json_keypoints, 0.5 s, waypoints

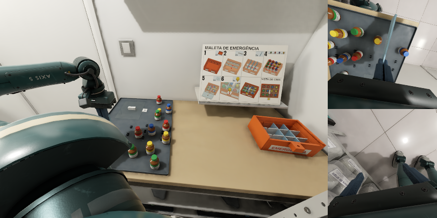R -104 -300 478, -1 0 -100, -31 95 0, 110. L 182 502 993, 0 0 -100, -64 77 0, 2. Base. Head 46 35. Camera 90 63 1314, 57 58 -58, 72 -70 0
{"right": {"points": [-103.3, -300.4, 597.8, -83.7, -362.2, 477.7, -124.3, -238.7, 477.8]}, "left": {"points": [181.8, 501.0, 1112.5, 174.9, 509.9, 992.6, 188.7, 493.1, 992.5]}, "base": [0.0, 0.0, 0.000], "head": [0.799, 0.618]}

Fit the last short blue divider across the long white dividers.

{"right": {"points": [-103.6, -300.6, 597.2, -84.1, -362.4, 477.1, -124.7, -239.0, 477.3]}, "left": {"points": [181.4, 500.3, 1113.1, 175.2, 508.6, 993.1, 187.8, 493.1, 993.0]}, "base": [0.0, 0.0, -0.182], "head": [0.796, 0.618]}
